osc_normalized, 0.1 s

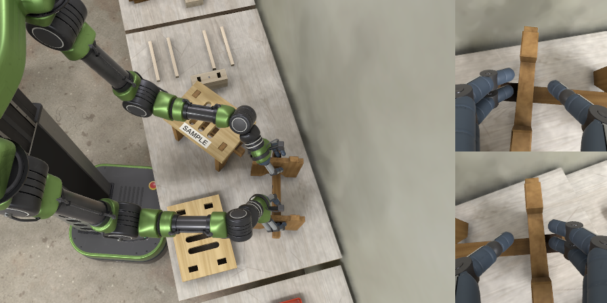R 719 -141 167, 62 1 -78, 2 -100 0, 41, tips 0 -30 145, 12 28 146, -12 28 146. L 715 50 168, 62 1 -79, 2 -100 0, 40, tips 0 29 146, 12 -28 146, -12 -28 147. Base. Camera 550 -448 1535, -1 36 -93, 100 6 1

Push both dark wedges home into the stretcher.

[0.001, 0.000, 0.061, 0.000, 0.000, 0.000, -0.29, 0.000, -0.056, 0.006, 0.000, 0.049, 0.006, 0.000, 0.074, -0.006, 0.002, -0.001, 0.055, 0.000, 0.000, 0.000, 0.35, 0.000, 0.000, 0.000, 0.000, 0.000, 0.000, 0.000, 0.000, 0.000, 0.000, 0.000, 0.000]
